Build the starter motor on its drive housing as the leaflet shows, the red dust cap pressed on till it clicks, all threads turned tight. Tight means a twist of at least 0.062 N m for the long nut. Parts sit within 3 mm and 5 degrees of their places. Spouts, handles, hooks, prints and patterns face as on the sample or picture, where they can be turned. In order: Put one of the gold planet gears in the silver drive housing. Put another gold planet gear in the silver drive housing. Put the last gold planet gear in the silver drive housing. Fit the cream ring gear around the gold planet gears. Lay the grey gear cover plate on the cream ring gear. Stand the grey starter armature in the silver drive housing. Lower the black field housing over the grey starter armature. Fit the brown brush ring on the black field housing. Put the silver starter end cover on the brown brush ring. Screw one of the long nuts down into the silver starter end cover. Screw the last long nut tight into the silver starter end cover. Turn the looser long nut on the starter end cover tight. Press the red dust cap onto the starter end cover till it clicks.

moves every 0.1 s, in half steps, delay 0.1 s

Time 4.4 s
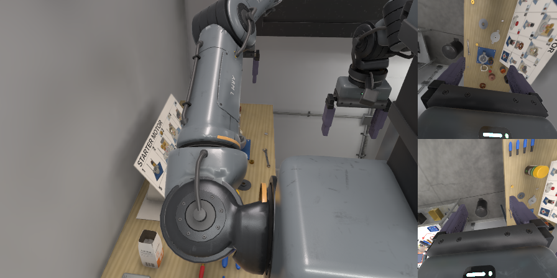C537 R578602389500600500401500515094e624501328 L519602462500600500401500515094e506540387

hold
R500496500 L500494500
R500482500e500482500 L500482500e500482500
R500466500e500464500 L500466500e497464501
R499454502e501456498 L499452502e503456499
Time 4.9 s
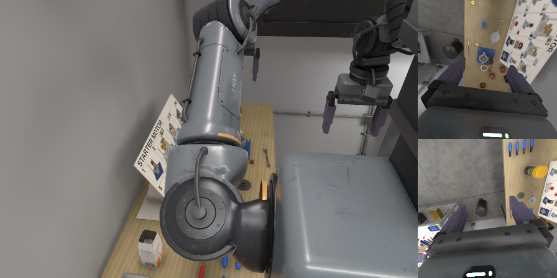C537 R578599389500600500401500515094e624500328 L519599462500600500401500515094e506539387

R500450500e501458496 L500450500e507460500
R500452500e501458496 L500454500e504462501
R500456500e501458498 L502458501e502460501
R500458500e500458500 L500458500e500458500
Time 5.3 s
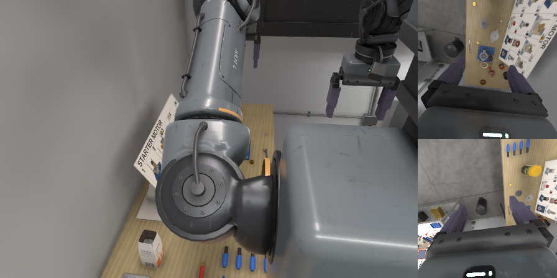C537 R578587389500600500401500515094e624488328 L519587462500600501401500515094e507527387

R500460500e499458502 L500458500e500458500
R500470500e500462507 L500470500e493458500
R500486500e500476507 L500486500e492474502
Le497492501
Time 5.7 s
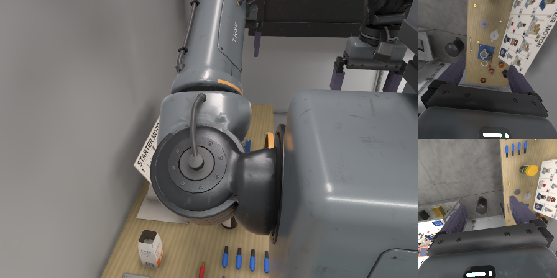C537 R578581389500600500401500515094e624481328 L519581462500600500401500515094e506520387

hold
hold
hold
hold
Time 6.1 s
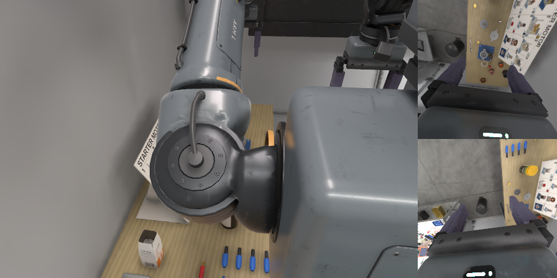C537 R578581389500600500401500515094e624480328 L519581462500600500401500515094e506519387

B500499503
B500496508
B501492515
B502489522
B502485529
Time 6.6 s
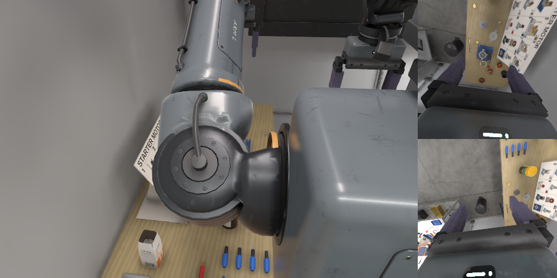C537 R577581389500600500401500512094e625480330 L517581461500600500401500512094e505519386

B502482535
B503479541
B504477547
B504474552
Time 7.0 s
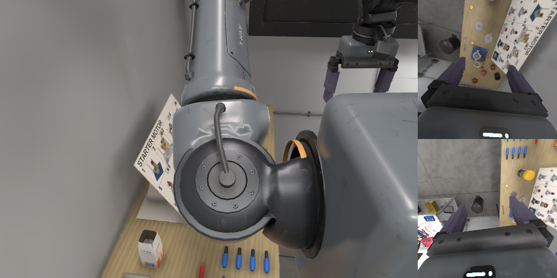C537 R575581391500600500400500502094e629480337 L507581456500600500400500502094e504519380

B504471557
B505469562
B505467567
B506465571
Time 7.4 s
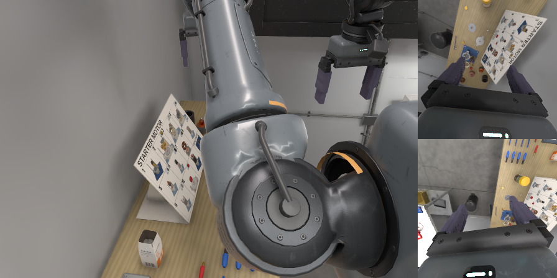C537 R570581393500600500401500484094e633480349 L492581445500600500401500484094e502519370

B506463574
B507461577
B507460579
B507459581
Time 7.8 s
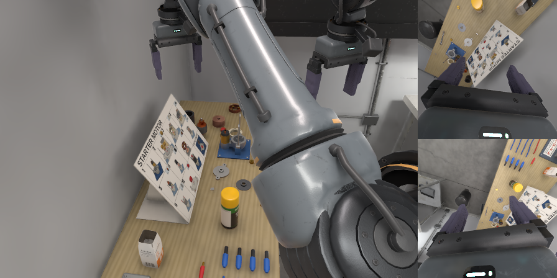C537 R563581395500600500409500460094e634480371 L474581425500600500409500460094e503519353

L500500500 B507459582
B508459583
B508459583
B508459583
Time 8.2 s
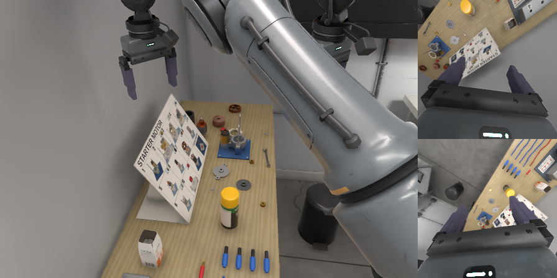C537 R556581395500600500420500440094e632480385 L463581405500600500420500440094e507519343

B507459581
B507460579
B507461578
B506463575
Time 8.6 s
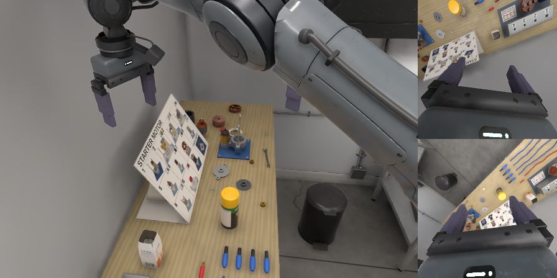C537 R548581393500600500440500420094e622480406 L456581377500600500439500420094e516519328

B506465571
B506466568
B505468564
B504470559
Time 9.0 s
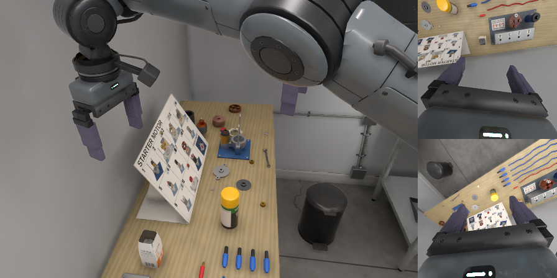C537 R543581390500600500456500410094e615480416 L456581356500600500456500410094e523519321

B504473554
B504475549
R500500500 B503478544
B503482537
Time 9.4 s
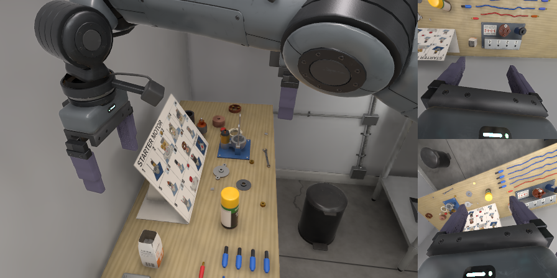C537 R539581387500600500472500404094e606480425 L459581339500600500472500404094e531519316

B502485531
B501488524
B501491518
B501494511
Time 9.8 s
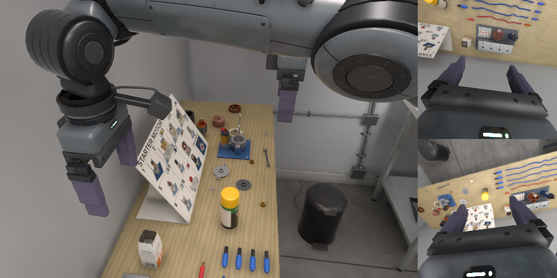C537 R538581385500600500482500402094e600480429 L462581329500600500482500402094e536519313

hold
hold
hold
hold
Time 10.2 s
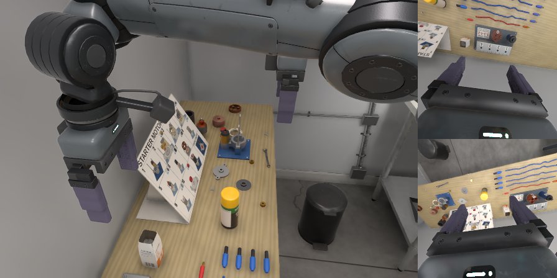C537 R537581385500600500483500401094e599480430 L463581327500600500483500401094e537519313

hold
R500502500500502500500
R496504499497508501500
R492508502496516502500
R487512501493522503500
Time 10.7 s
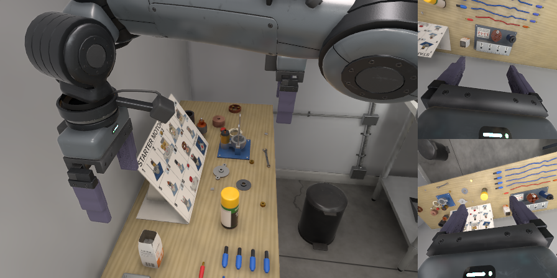C537 R537581384500600499481499402094e598481431 L463581327500600500483500401094e537519313

R484516501491530503500e476516535
R481520504488540504500e471522546
R477524509485548504500e469526552
R473528511485554504500e467532555
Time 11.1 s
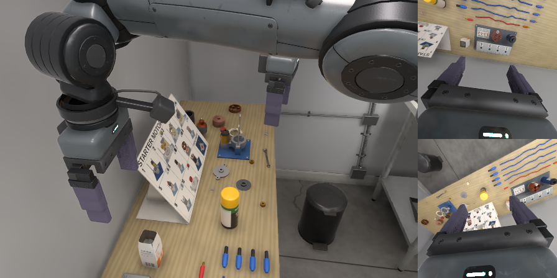C537 R533585385496600493459492409094e593484438 L463581327500600500483500401094e537519313

R471530514483562503500e464538560
R468536522482570502500e465546566
R466540528480574501500e467554569
R468546536479580498500e470562572
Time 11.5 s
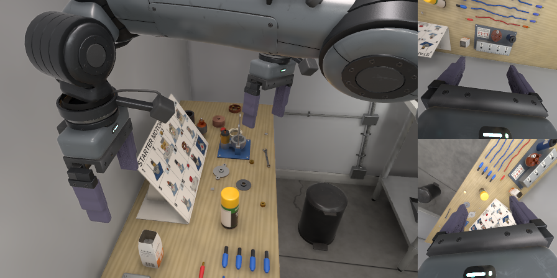C537 R527591389488598484423481440094e586492451 L463581327500600500483500401094e537519313

R468548543478586497500e474566574
R470552555479588495500e478572575
R474556562479590495500e486578573
R479562570479594495500e493582570
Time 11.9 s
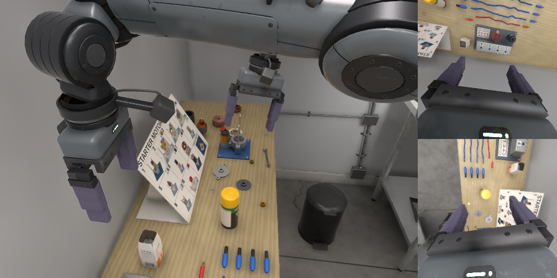C537 R520602398478595479403478501094e580507467 L463581327500600500483500401094e537519313

R485564579482594495500e500582568
R493566585482592495500e509584564
R501568590483592496500e519580561
R509566593487590498500e523574552
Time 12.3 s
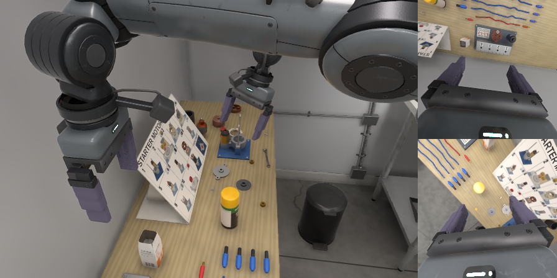C537 R517616416468593484428487568094e581526483 L463581327500600500483500401094e537519313

R516562593488586499500e529570549
R523560593490580500500e534568545
R527554591492574502500e534558535
R532550585496568502500e533548530
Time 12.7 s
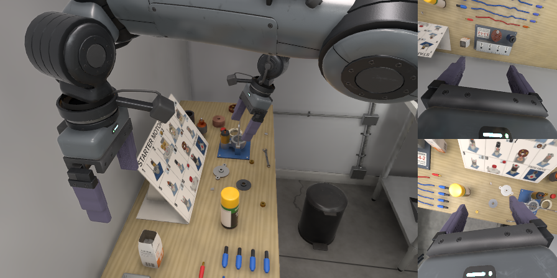C537 R520630436462593498485496599094e587542494 L463581327500600500483500401094e537519313

R535544580498560503500e537542528
R535538573499554504500e533538523
R532530563499546504500e531532519
R528522551499538504500e526526515
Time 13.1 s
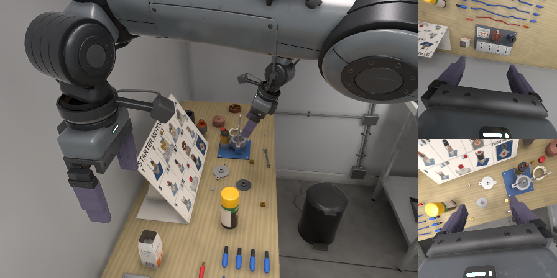C537 R528640454463592514532499595094e595551500 L463581327500600500483500401094e537519313

R525518541501530503500
R518514530501520503500
R512508518501512503500
R505502506
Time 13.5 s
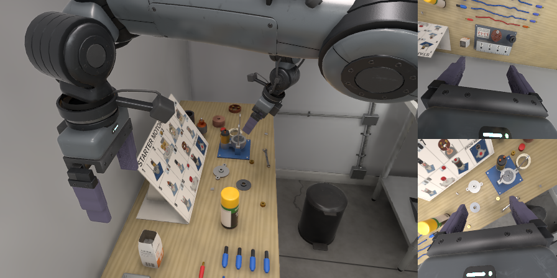C537 R534644464465591522553500585094e601556502 L463581327500600500483500401094e537519313

hold
hold
R501508503502500501460 L506500495
R499516504505500503460 L515500486
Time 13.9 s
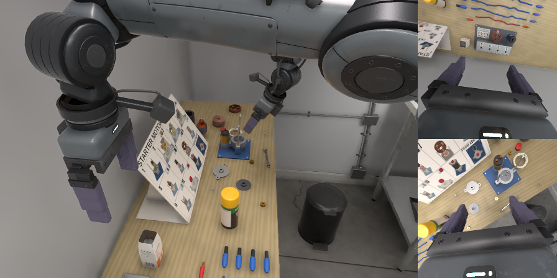C537 R534645464464591523555500584094e601556503 L463581327500600500483500401094e537519313

R500530507507500507460 L527500475e517464429
R499544509508500513500 L540500467e531450412
R501562513509500518500 L557500456e540452399
R500572517513500521460 L566500450e543464394
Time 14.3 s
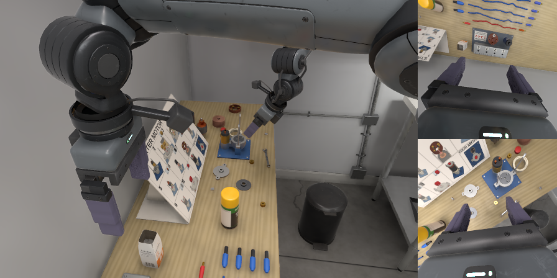C537 R534653466458586528555500584072e601559503 L470581321500600500483500401094e541512299

R502572518514500522466 L564500449
R500568517513498521500 L556500454
R502566518511500520500 L550500459
R501564516511500520500e475516487 L543500466
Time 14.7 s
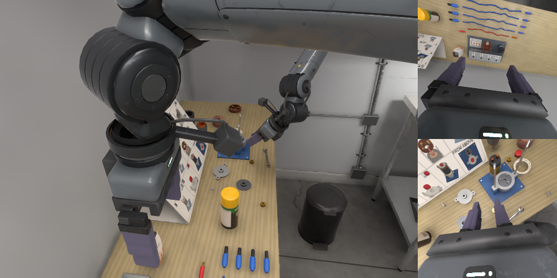C537 R535669470446576536555499583031e604568503 L483581310499600500483500401094e549506277

R501562516512500518500e448518474 L538500470
R499556516510498517500e447528471 L529500476
R500554510507498512500e466542475 L519500484
R499542504e481534482 L510500492
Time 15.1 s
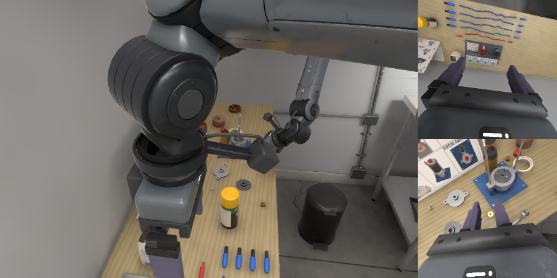C537 R535682474437566542555499584031e596573499 L490581304499600500483500401094e555506267

R498526499501500503500e491524489
R498512499
hold
hold
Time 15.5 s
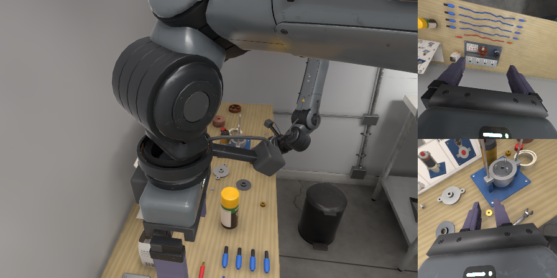C537 R535687474436564543555500583031e594579496 L491581303500600500483500401094e556506266

R499500502
hold
R500504500
R500510500
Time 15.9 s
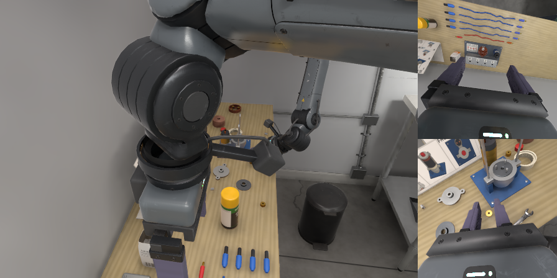C537 R535687474436564542555500583031e594579496 L491581303500600500483500401094e556506266

R500520500e507520497
R501528498e512530496
R501528498e511528495
R498518499e505518496
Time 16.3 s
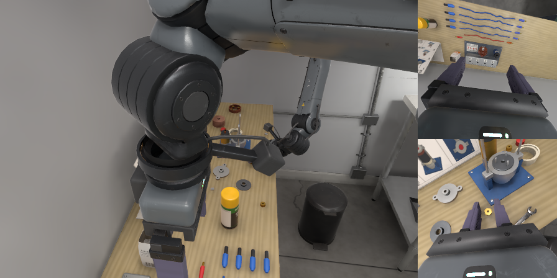C537 R535692474436564542555499583031e595583496 L491581303500600500483500401094e556506266

R500510500e506512499
R500504500
hold
hold
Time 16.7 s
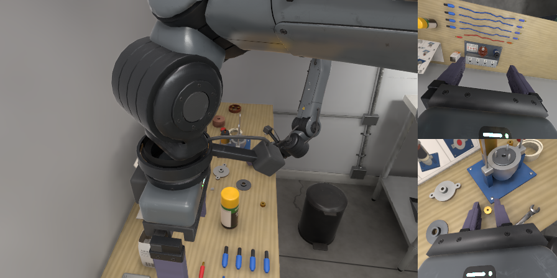C537 R535694474436564542555500583031e596586495 L491581303500600500483500401094e556506266

R500500500500500500469
hold
hold
hold
hold
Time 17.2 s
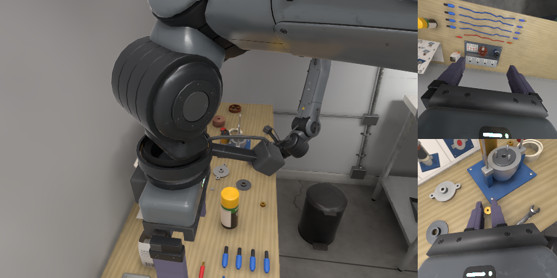C537 R535694474436564542555500583016e596586495 L491581303500600500483500401094e556506266

hold
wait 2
R500490500
R500478500e518492512
R501460506500502500500e537486523
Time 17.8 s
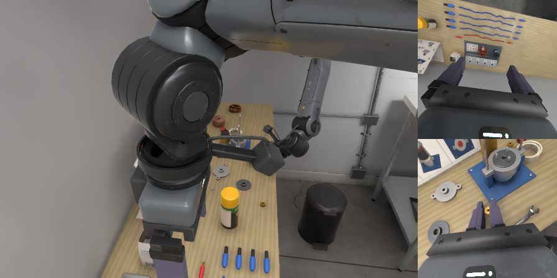C537 R535692474436564542555500583015e597585496 L491581303500600500483500401094e556506266

R503444509500504500500e555484530
R504430527500510500500e571482534
R504426544500518500500e572474533
R502434550499520502500
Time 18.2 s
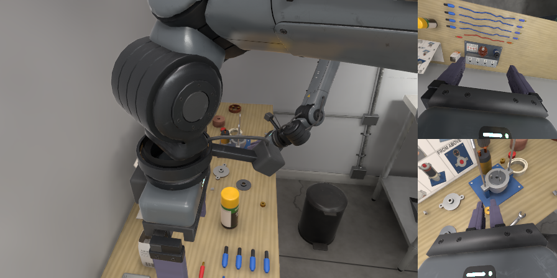C537 R536680478439565546560499580015e608582501 L491581303500600500483500401094e556506266

R496448545500516500500
R487472540500510500500
R477492537500506500500
R470506533
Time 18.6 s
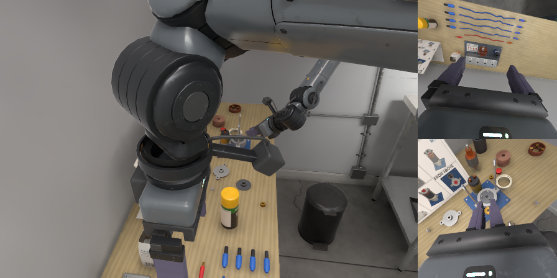C537 R534670488444564552568500573015e618577505 L491581303500600500483500401094e556506266

R468512529
R468512529
R468512529
R469512527
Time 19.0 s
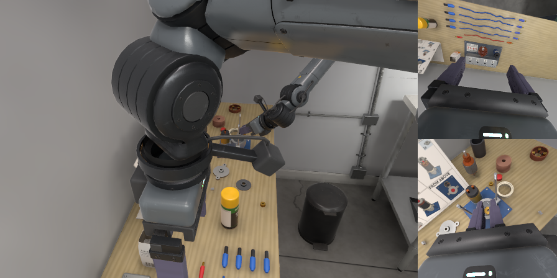C537 R527673495444564552569500573015e615579504 L491581303500600500483500401094e556506266

R473514525
R481514516
R491514506
hold
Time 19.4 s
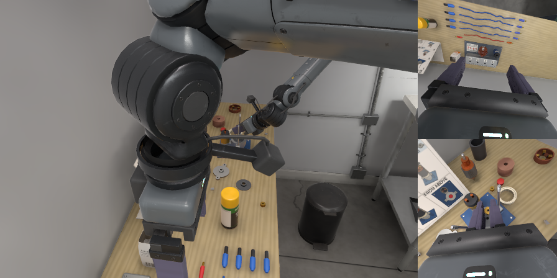C537 R522676499444565552568500573015e612580503 L491581303500600500483500401094e556506266

R499502502
R499500502
hold
hold
hold
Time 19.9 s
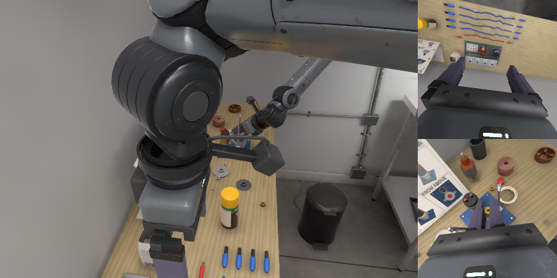C537 R522677500444564552568500573015e612581503 L491581303500600500483500401094e556506266

R501502498
R499506497
R501508498
R500510500
R500512500
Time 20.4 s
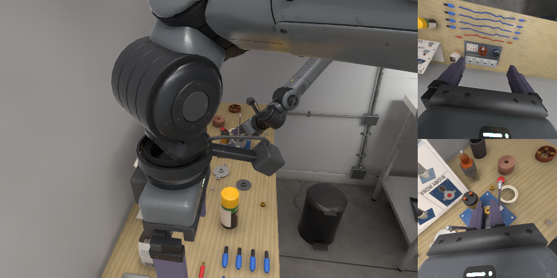C537 R522678499444564552568500573015e611581503 L491581303500600500483500401094e556506266

R500512500
R500510500
R500506500
hold
